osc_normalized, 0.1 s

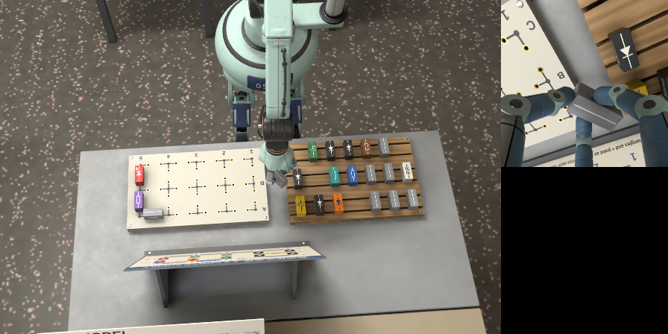R 422 -15 896, -1 1 -100, 82 57 0, 24, tips 0 -20 146, 17 10 146, -19 10 146. Base. Camera 1230 -128 2478, -46 2 -89, 7 100 -1

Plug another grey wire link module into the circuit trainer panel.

[-0.044, -0.169, 0.000, -0.001, -0.004, 0.129, 0.87, 0.000, 0.000, 0.000, 0.000, 0.000, 0.000, 0.000, 0.000, 0.000, 0.000, 0.000, 0.000]
